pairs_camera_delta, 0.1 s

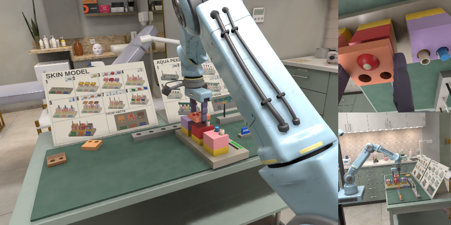R 85 -3 799, 6 94 34, -41 -29 87, 55. Camera 409, -7 -94 -34

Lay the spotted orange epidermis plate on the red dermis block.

position x=+10 y=+3 z=+3 grip=-10
